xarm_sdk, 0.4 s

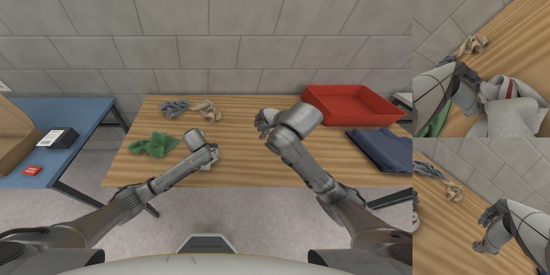R 545 -228 201, 18 0 -98, 98 -1 18, 45, tips 14 20 134, 25 81 135, 7 82 135, -11 82 132. L 593 29 17, 3 0 -100, -100 2 -3, 40, tips 14 -21 134, 24 -78 136, 7 -79 136, -12 -79 131. Base. Head 0 49. Camera 132 -1 624, 66 0 -75, 0 -100 0
right.set_servo_cartesian([545.0, -228.4, 201.5, 169.8, -0.1, 89.5])
right.set_gripper_position(371)
right.move_thumb(13.6, 20.0, 134.0)
right.move_index(24.6, 81.3, 135.1)
right.move_middle(6.6, 81.6, 135.3)
right.move_ring(-11.3, 82.3, 131.8)
left.set_servo_cartesian([592.6, 28.8, 17.1, -178.0, 0.1, -91.4])
left.set_gripper_position(332)
left.move_thumb(13.8, -21.5, 134.2)
left.move_index(24.4, -77.7, 135.8)
left.move_middle(6.5, -78.5, 135.6)
left.move_ring(-11.7, -78.9, 130.9)
base.move(0.0, 0.0, 0.0)
head.move(0.1, 48.6)

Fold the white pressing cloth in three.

right.set_servo_cartesian([545.5, -228.3, 201.4, 169.9, -0.1, 89.5])
right.move_thumb(13.4, 20.2, 134.0)
right.move_index(24.6, 82.1, 134.9)
left.set_servo_cartesian([592.7, 29.0, 14.2, -177.8, 0.1, -91.4])
left.set_gripper_position(200)
left.move_thumb(14.9, -29.1, 134.7)
left.move_index(24.4, -68.0, 135.8)
left.move_middle(6.5, -68.8, 135.6)
left.move_ring(-11.7, -72.2, 130.9)
base.move(0.0, 0.1, 0.0)
